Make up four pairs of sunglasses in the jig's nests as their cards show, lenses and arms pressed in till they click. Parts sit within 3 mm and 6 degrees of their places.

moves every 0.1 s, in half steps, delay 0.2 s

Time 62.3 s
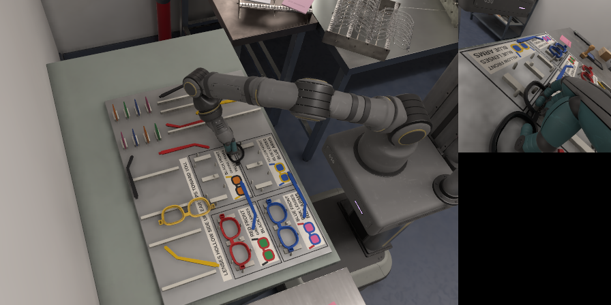C558 R519773423518598509546500411020t514516591i514562591m505536562e559697407

Rt500506499i500495500
Rt500505500
Ri500495500
Ri500495500
Rt501502500i501495500
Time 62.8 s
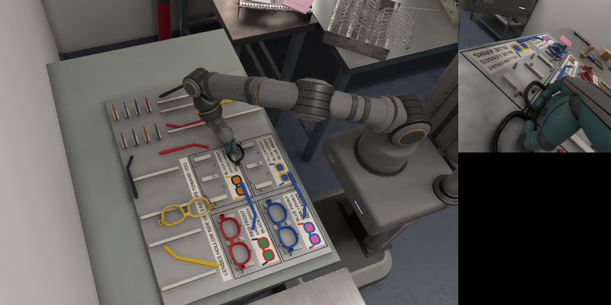C558 R519772423518598509546500411013t514521590i514557591m505536562e559697407

Rt500498500i500499500
Rt500501499i500498499m500500499
R500498502t500502498i500497498m500500497
R500488500t501504498i501496498
R497476494i501495498m500500497
R488464476499502504500t500504499i501494498m500500497
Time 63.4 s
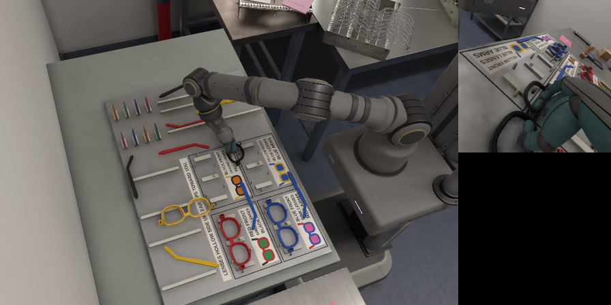C558 R519772423518598509546500411011t514522590i515555591m505537560e559696407

R479462453495506509500t499505498
R468470426494508513500t499506498i501492497m500500497
R460484409493510517500
R456496401491512518500e509492464
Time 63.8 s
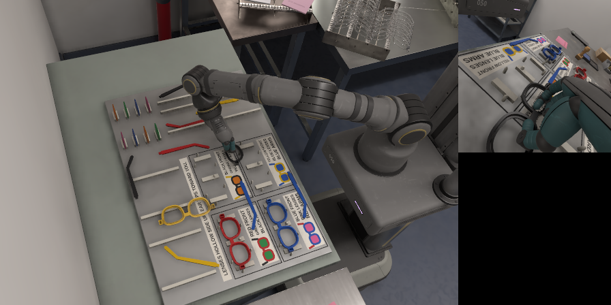C558 R516766417514599507544500410011t515522591i515555592m505537557e561692405

R459500405491512518500m500500498
R466502422492510515500
R475502443496506511500
R485502468497504507500m500501499
